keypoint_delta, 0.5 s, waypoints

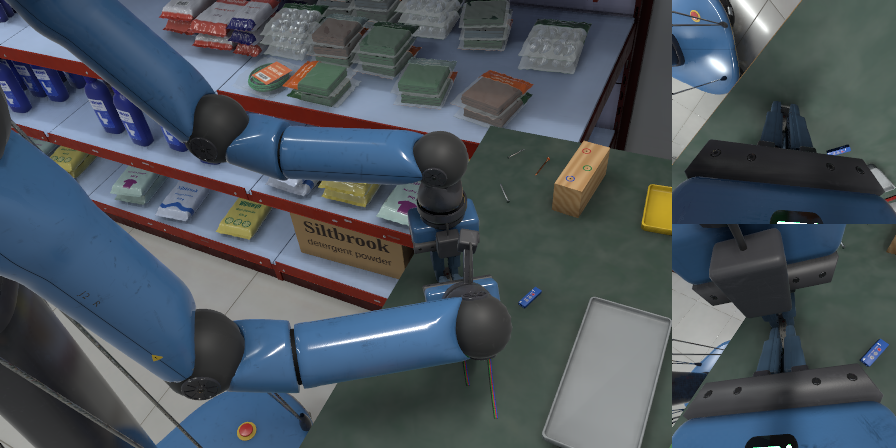R 50 781 626, -7 62 78, 100 0 9, 9. L 46 788 665, 0 100 0, 100 0 9, 11. Camera 810, -11 70 70, 99 16 0

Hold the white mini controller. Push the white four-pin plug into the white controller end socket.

R500509502509501500491501498 L499510500490500499512500501
